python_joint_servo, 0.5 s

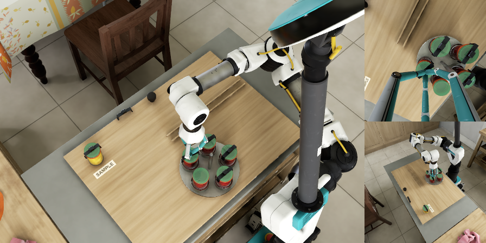R joints 128 14 -90 97 -69 93 82, 468 91 130, 0 0 -100, -100 -3 0, 0, tips 0 -5 200, 6 3 200, -4 3 200. Torso joints 149. Base. Camera 33 514 1461, 36 -32 -88, -67 -75 0
arm.servo_j([2.237, 0.246, -1.567, 1.692, -1.201, 1.618, 1.425])
arm.gripper.move(0.000)
arm.move_thumb(0.000, -0.005, 0.200)
arm.move_index(0.006, 0.003, 0.200)
arm.move_middle(-0.004, 0.003, 0.200)
torso.move(0.149)
base.move(0.000, 0.000, 0.000)

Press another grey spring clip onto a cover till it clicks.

arm.servo_j([2.221, 0.243, -1.581, 1.696, -1.217, 1.605, 1.426])
arm.gripper.move(0.016)
arm.move_thumb(0.000, 0.011, 0.194)
arm.move_index(-0.013, -0.007, 0.191)
arm.move_middle(0.016, -0.009, 0.191)
torso.move(0.148)
